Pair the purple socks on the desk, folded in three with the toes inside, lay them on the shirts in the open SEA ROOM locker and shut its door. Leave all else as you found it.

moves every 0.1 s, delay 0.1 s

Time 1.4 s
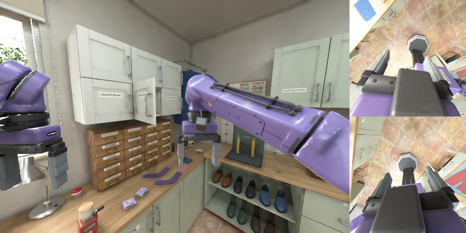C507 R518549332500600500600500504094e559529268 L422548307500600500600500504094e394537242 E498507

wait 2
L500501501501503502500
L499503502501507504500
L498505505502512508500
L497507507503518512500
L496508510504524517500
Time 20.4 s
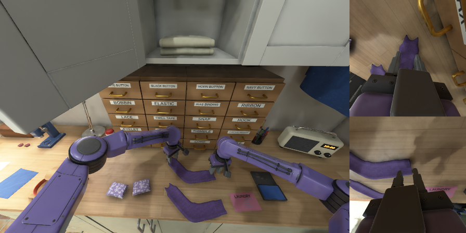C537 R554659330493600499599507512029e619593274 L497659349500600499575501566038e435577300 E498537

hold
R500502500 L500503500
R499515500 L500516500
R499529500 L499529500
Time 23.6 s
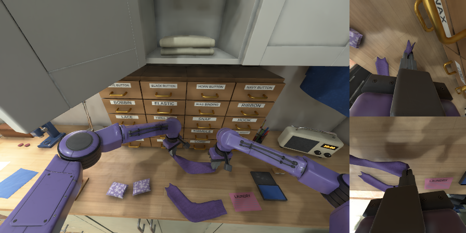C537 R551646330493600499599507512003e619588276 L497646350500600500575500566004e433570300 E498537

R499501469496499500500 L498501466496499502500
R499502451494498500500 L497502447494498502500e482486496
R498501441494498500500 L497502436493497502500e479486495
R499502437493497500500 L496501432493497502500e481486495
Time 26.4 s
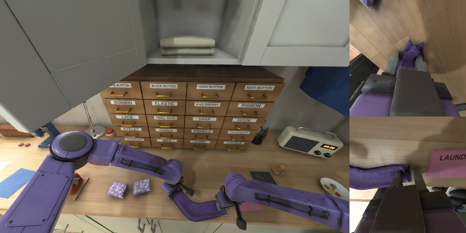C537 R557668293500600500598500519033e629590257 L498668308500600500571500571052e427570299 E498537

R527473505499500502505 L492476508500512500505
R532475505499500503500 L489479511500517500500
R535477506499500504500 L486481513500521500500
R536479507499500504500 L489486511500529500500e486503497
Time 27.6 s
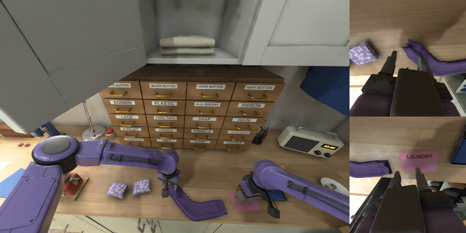C537 R577654296493600499598508519041e634578235 L493659312500600500593500464057e417573297 E498537

L499501500498537497500
L500502500497522496500
L500501500
hold
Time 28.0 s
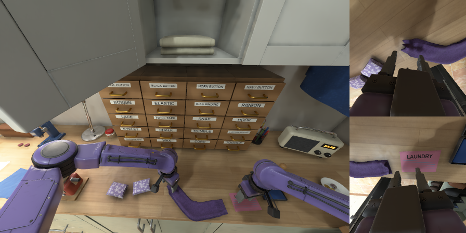C537 R577654296493600499598507519041e634578235 L493659312503600498572496431057e414577296 E498537

hold
L500500500
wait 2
L503511502500502500500
L507526505500503500500e511519503
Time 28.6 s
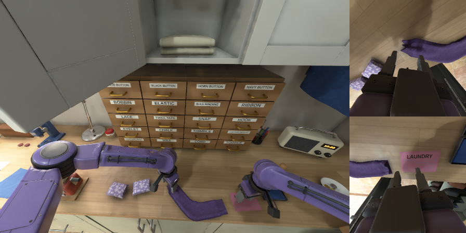C537 R577654296493600499598507519041e634578235 L493659312504600497571495430057e414577296 E498537

L509534505500504500500
L507532504500503500489
L505522501
L504512497499501499490
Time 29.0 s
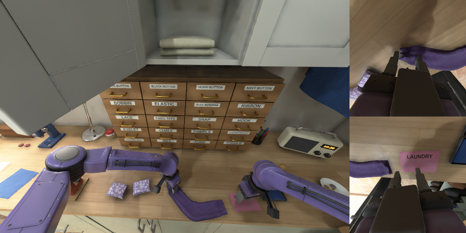C537 R577655296493600499598508519041e634578236 L495669314503600497568495427046e417584297 E498537

L505505495498500498490
L505505494498500498490
L505505493498500499490
L505505493498500499490
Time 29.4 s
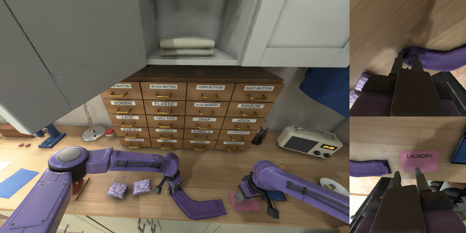C537 R577655297493600499598507519041e634578236 L497669313505600495568493427026e418585297 E498537

L506505492497500499490
L506506492497500498491
L506506492497500498492
L505506493
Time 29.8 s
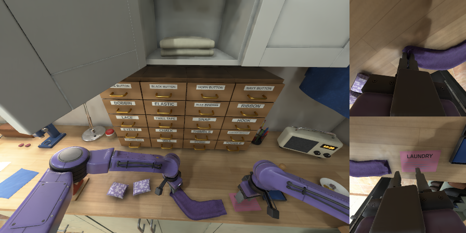C537 R577655297493600499598507519041e634578236 L499669311507600493568490427007e418586298 E498537

L504506493498500499500
L503505494
L504495493501500502500e502499501
L507480491504500504500
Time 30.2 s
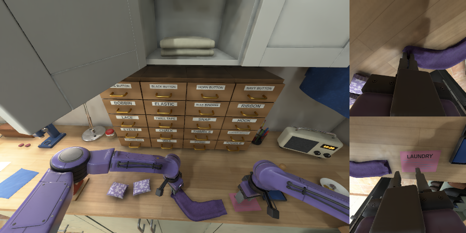C537 R577655297493600499598507519041e634578236 L500669310508599492568488427007e419586297 E498537

L513470485505495505500
L520466479503488503495
L526473473501481501500
L529483472499477500500e524485505
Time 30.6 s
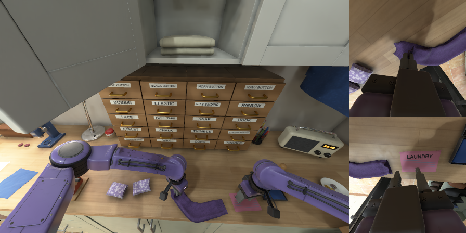C537 R577654296493600499598507519041e634578236 L504661305505600496573494431004e422580298 E498537

Re500500501 L531494475499476499500
L532504480499475499500
L530514484500479499500
L527519487500485500511
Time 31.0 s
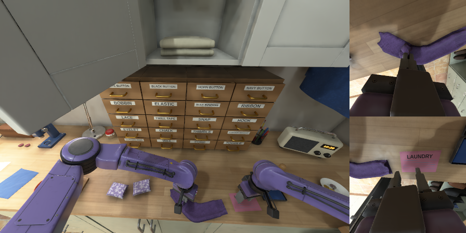C537 R577654296493600499598507519041e634578236 L514659297506600497587493452004e430577300 E498537

L518518491
L508513496500497500516
L500506500
L496503502
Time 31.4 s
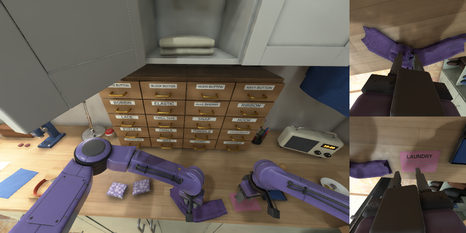C537 R577654296493600499598507519041e634578236 L519664295506600497592494461030e437579300 E498537

L504501498
L517501493
R500500500 L529500487
L536499485e533503498
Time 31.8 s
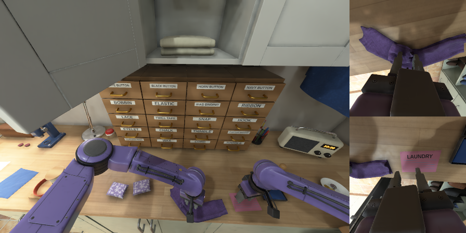C537 R577654296493600499598507519041e634578236 L521664294506600497592493461030e439579300 E498537

L529490487e526499498
R499500500 L517478492501502500497e511493499
R486503497500501500500 L492471501501503500500
R467508492500502500500 L467471510502506500500
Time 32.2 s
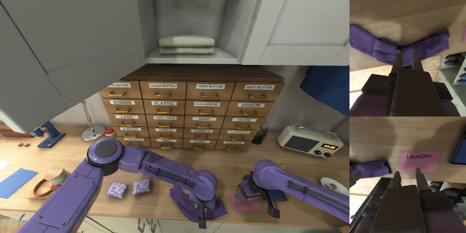C537 R577654297493600499598508519041e634579236 L529661291506600498591494460027e447579300 E498537

R450513487500503500500 L448476518502507500500e446480500
R441515485500503500500 L438478523503509500500e437483497
R451512487 L434479524503509501500e432486492
R468507492 L434478524503509501496e434489488
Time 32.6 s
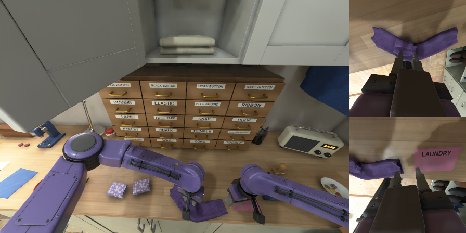C537 R563657293493600499598507516041e633582244 L515653296506600500588494453027e435572300 E498537

R486503496500501500500 L434479523502509502500e434489483
L434479523502509502500e435491478
L433480523502509501500e438493473
L433480523503509501497e438493468
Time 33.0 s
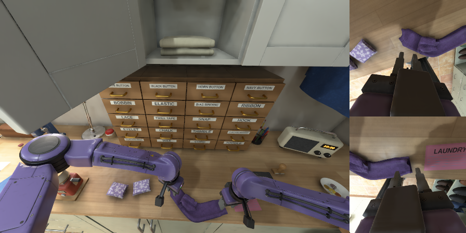C537 R557659292493600499599507515041e631585250 L495646303505600502583497445023e414569296 E498537

L433479524503509501500e443495465
L434479523503509502500e445498462
L448484518502507502500
L467490511
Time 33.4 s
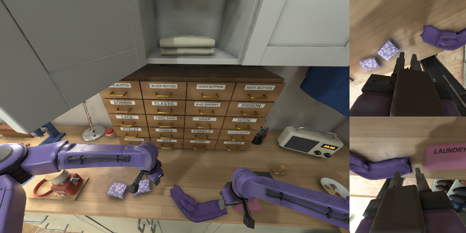C537 R557659292493600499599507515041e632585250 L475640310505600505578499437020e395568285 E498537

L485496505500502501500
L495499502
hold
hold
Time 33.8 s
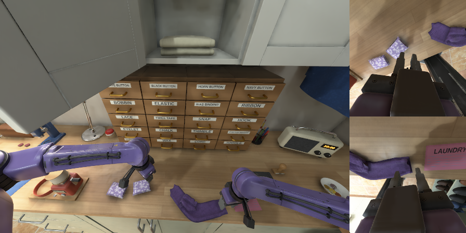C537 R557659292493600499599507515041e631585250 L469638312505600505576500435020e389568280 E498537

L517512499499502500508
L535525498498505501516
L553536497497507501500e549515538
L560540498496509502508e557520539
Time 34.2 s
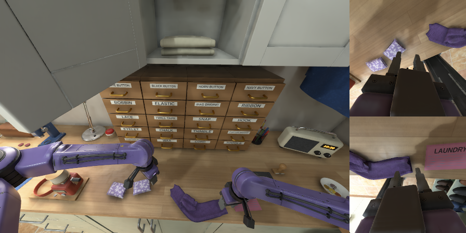C537 R558659292493600499599507515041e632585251 L475642312504600504574499433036e393568283 E498537

L561541497496509501500e561525535
L558542496496509501500e560529529
L547547496497507500500e550532520
L534551497498505500500e537534512
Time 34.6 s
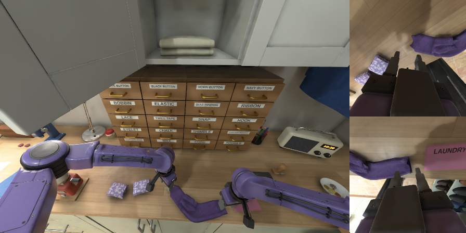C537 R557659292493600499599507515041e631585250 L492655311502600499568498426044e410575295 E498537

L519546499
L509536499500501499490
L504521498500500499500
L504510496499500498489
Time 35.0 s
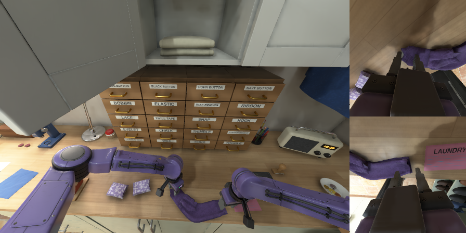C537 R557660292493600499599507515041e631585250 L499669311502600497565497424034e420585298 E498537

L504504494498500498500
L505504494497500497490
L505504493496500497500
R501500501 L505504493496500497494
